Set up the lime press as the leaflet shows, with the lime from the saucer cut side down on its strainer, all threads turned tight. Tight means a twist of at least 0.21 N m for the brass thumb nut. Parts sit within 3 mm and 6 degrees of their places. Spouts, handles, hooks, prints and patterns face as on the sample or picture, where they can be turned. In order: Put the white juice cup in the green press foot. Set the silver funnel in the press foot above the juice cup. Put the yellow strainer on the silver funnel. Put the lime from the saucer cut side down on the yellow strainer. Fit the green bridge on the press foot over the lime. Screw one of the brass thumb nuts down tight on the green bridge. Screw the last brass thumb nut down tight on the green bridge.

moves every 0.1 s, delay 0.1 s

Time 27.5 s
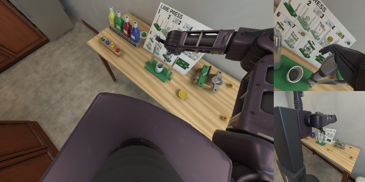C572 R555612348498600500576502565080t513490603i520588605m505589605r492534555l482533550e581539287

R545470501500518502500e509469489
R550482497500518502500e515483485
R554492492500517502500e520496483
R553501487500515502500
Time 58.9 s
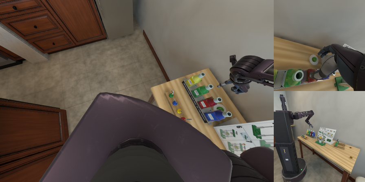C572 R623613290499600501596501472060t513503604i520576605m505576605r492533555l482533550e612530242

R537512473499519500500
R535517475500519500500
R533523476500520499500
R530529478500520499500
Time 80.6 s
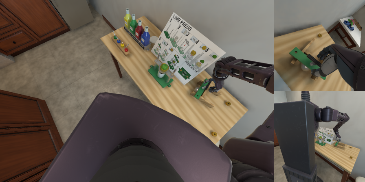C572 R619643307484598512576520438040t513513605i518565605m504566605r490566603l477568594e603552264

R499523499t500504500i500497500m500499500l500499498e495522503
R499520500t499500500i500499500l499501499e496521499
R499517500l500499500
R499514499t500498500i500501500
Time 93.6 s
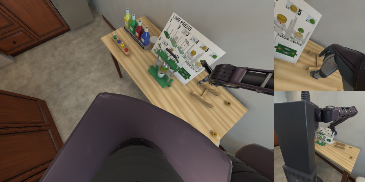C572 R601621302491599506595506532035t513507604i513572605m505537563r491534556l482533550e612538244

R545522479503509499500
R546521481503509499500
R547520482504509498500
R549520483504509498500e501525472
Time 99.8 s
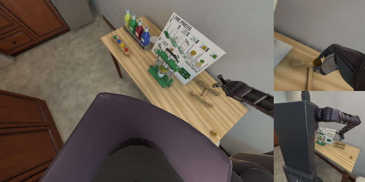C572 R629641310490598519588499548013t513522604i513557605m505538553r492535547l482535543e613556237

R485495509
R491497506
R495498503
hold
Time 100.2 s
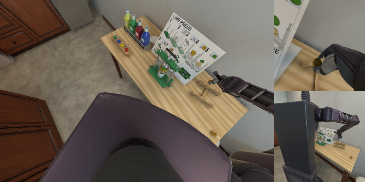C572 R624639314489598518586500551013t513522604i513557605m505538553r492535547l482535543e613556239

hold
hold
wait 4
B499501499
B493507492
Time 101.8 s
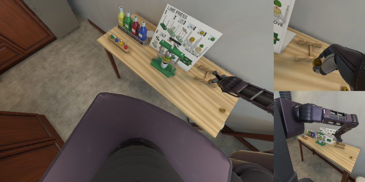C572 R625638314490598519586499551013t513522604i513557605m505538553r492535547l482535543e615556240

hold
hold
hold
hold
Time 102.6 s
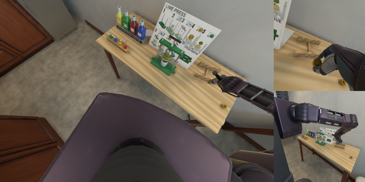C572 R624639314489598519586500551013t513522604i513557605m505538553r492535547l482535543e613556239

R497498502
R493495504
R487491508500498500500
R482488512500496500500
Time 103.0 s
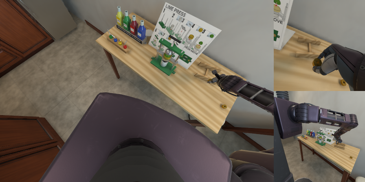C572 R622637315489598519586500551013t513522604i513557605m505538553r492535547l482535543e613555240

R477483517500492500500
R472480520500489500500
R467477523500485500500
R464475526500483500500
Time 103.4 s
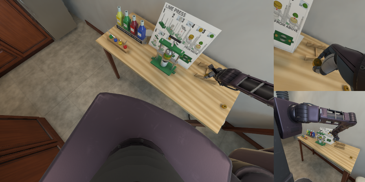C572 R611630323486598517577500564013t513522604i513557605m505538553r492535547l482535543e612551244

R462473528500482500500e495483519
R461473529500482500500e493480523
R461473528500481500500
R461473528500481500500
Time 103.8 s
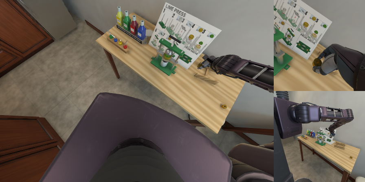C572 R595619335482598512557500582013t513522604i513557605m505538553r492535547l482535543e609544254

R461474528500482500500
R461475527500483500500
R465478525500486500500
R468481523500489501500e484484522
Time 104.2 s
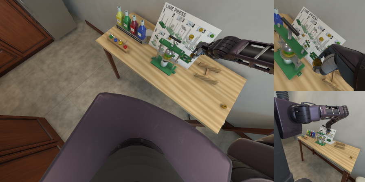C572 R580609346480598507536500593013t513522604i513557605m505538553r492535547l482535543e603537264

R473486519500494501500
R478491514501498500500
R486499508
R494504503
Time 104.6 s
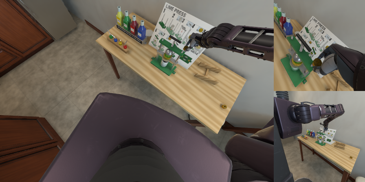C572 R571605352479598507531500595013t513522604i513557605m505538553r492535547l482535543e598535271

R498505500500500500500t502512497r500501499
hold
hold
hold
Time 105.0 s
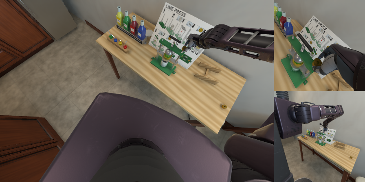C572 R571607353479598507531500595013t514522604i513557605m505538553r492536547l482535542e598536271

hold
R499500500
R499502500
R498504499
R498505499
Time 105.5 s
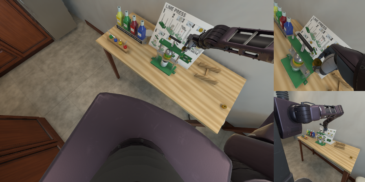C572 R571608353479598507531500595013t514522604i513557605m505538553r492536547l482535542e598536271

R498505499
R498506499
R499505500
R499504500
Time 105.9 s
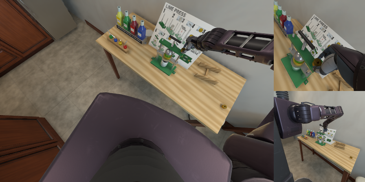C572 R570611353479598507531500595013t514522604i513557605m505538553r492536547l482535542e598538272

hold
hold
R499499500
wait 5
R494501509501500504500t500506499i500494499
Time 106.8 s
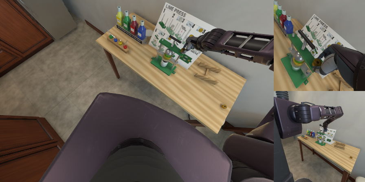C572 R571611353479598507531500595013t514521604i513557605m505538553r492536547l482535542e598538272

R490502519502500508500t500501500i500499500
R493502524502500506500t501500500i500504501
R502503524t501500500i500509501
R513501517t499500499i500506500
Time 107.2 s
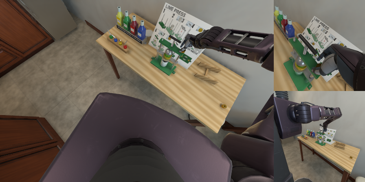C572 R568611360472596509531500595018t515516605i513557605m505538553r492536547l482535542e594541277

R520500506
R521500494t496500499
R518500485t494498500
R508500480t493495500
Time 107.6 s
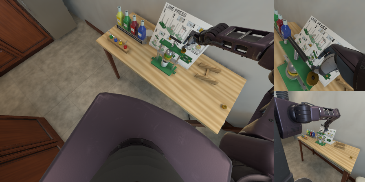C572 R575611361472596509531500595015t518522603i513561605m505538553r492536547l482535542e596542274

R496500479t494492501
R485500485t497492501
R478499493t499494501
R477500504t501497501
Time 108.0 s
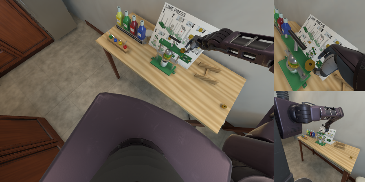C572 R573611355472596509531500595022t509515604i513561605m505538553r492536547l482535542e598541272

R481500513t504500500
R492501518t504503500
R502501519t504506500
R513501513t502507500e493501508
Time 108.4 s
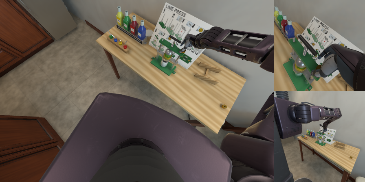C572 R568612360472596509531500595027t514510605i513561605m505538553r492536547l482535542e594542277

R520500506t500508500
R522499496t496508499
R520500486t492504499
R510500480t491500500
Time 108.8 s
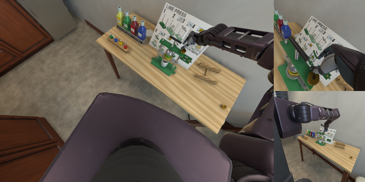C572 R575612361472596509531500595015t520522604i513561605m505538553r492536547l482535542e596542274

R498500478t492495501
R485500484t495493501
R478499493t498494500
R477500504t502494500
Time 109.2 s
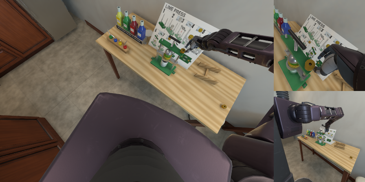C572 R574612355472596509531500595018t508519604i513561605m505538553r492536547l482535542e598540272

R480500513t506497501
R489500519t508501501
R500500521t509506500
R512501516t506510500
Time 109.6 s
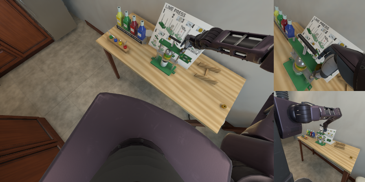C572 R568612360472596509531500595028t513508605i513561605m505538553r492536547l482535542e594542277

R520500507t502509499
R522499496t498508499
R519500486t494505500e511495487
R509500480t492500500
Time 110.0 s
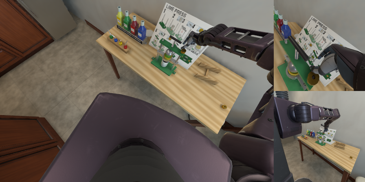C572 R575612361472596509531500595014t521523603i513561605m505538553r492536547l482535542e596542274

R498500479t491495501
R486500484t493491502
R478500492t497489502
R476500503t501489502
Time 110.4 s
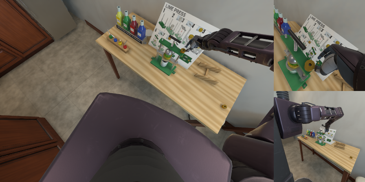C572 R574611355472596509531500595013t508523603i513561605m505538553r492536547l482535542e597539272

R478501513t506491501
R488501520t510498501
R499501521t510504500
R512500515t507508500
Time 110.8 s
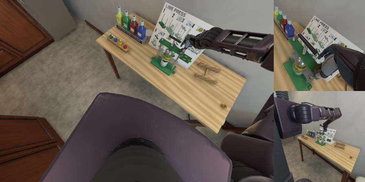C572 R568612360472596509531500595030t513507605i513561605m505538553r492536547l482535542e594541277

R520500506t502510500
R521500495t498508500
R519499486t494505500
R509500480t492500500
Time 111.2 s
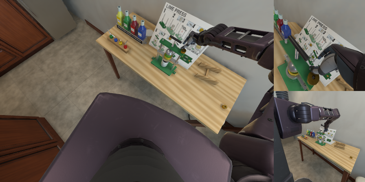C572 R575612361472596509531500595015t522521604i513561605m505538553r492536547l482535542e596541274

R498501478t491495500
R486501483t492491501e505496494
R479500491t496488501e500497500
R481499497t499489501
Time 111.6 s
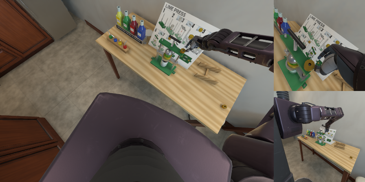C572 R574612355472596509531500595014t509523603i513561605m505538553r492536547l482535542e597539272

Rt504491501
Rt507496501
Rt506499501
R498500500t505501501
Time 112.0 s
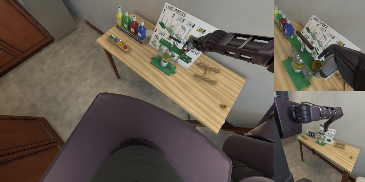C572 R571612355472596509531500595025t512511604i513561605m505538553r492536547l482535542e598540272

R492500505t502504500
R487500512t500505500
R492500518t500507499
R501500519
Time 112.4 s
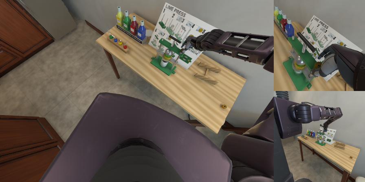C572 R568612358472596509531500595024t515513605i513561605m505538553r492536547l482535542e594541276

R512500513t499507499
R520500506t498507499
R522500495t495505500
R519500486t494502500
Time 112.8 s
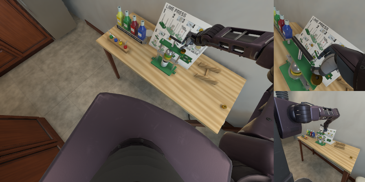C572 R574612363472596509531500595017t518520604i513561605m505538553r492536547l482535542e594542276

R508500480t493498500
R497500479t494495501e513501485
R486499485t499495501m500499502r500499501l500500501e508503491
R480500493t502493501e502502497
